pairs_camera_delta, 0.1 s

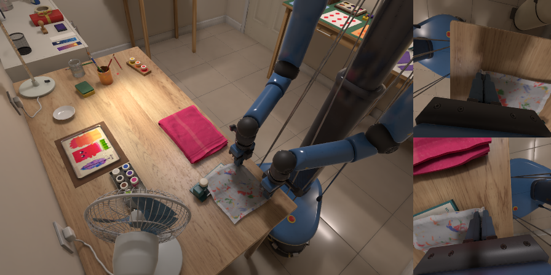R 137 105 1072, -5 64 77, 82 -42 40, 7. L 242 223 979, -5 64 76, -81 42 -41, 7. Base. Camera 1656, 5 -64 -76

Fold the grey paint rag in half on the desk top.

R: position x=+20 y=-3 z=+2 grip=-2 | L: position x=+21 y=-3 z=+2 grip=-2 | base forward=+0 left=+0 turn_left=+0.0
